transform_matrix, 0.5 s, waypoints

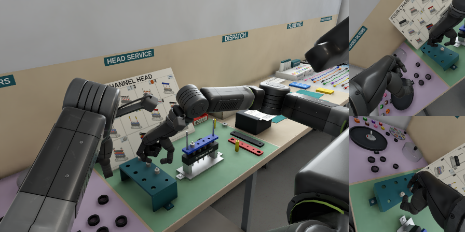R 508 135 943, -6 7 -100, 77 64 0, 13, tips 17 27 106, 17 67 108, 7 43 74, -10 40 66, -22 39 60. L 442 318 1054, 0 0 -100, -99 17 0, 12, tips 18 -28 107, 17 -66 108, 7 -43 74, -10 -40 66, -22 -39 59. Base. Camera -10 476 1390, 70 -57 -43, -64 -77 -4
right matrix: -0.639 0.768 -0.056 0.508 0.764 0.641 0.068 0.135 0.088 0.001 -0.996 0.943; gripper: 0.013; thumb: 0.017 0.027 0.106; index: 0.017 0.067 0.108; middle: 0.007 0.043 0.074; ring: -0.010 0.040 0.066; little: -0.022 0.039 0.060
left matrix: -0.170 -0.985 0.002 0.442 -0.985 0.170 0.002 0.318 -0.002 -0.001 -1.000 1.054; gripper: 0.012; thumb: 0.018 -0.028 0.107; index: 0.017 -0.066 0.108; middle: 0.007 -0.043 0.074; ring: -0.010 -0.040 0.066; little: -0.022 -0.039 0.059
base: 0.000 0.000 0.000

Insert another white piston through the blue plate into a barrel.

right matrix: -0.637 0.769 -0.055 0.508 0.766 0.639 0.071 0.135 0.089 0.003 -0.996 0.914; gripper: 0.014; middle: 0.007 0.044 0.074
left matrix: -0.169 -0.986 0.001 0.442 -0.986 0.169 0.001 0.318 -0.001 -0.001 -1.000 1.054; thumb: 0.018 -0.028 0.106; middle: 0.007 -0.044 0.073; ring: -0.010 -0.040 0.065
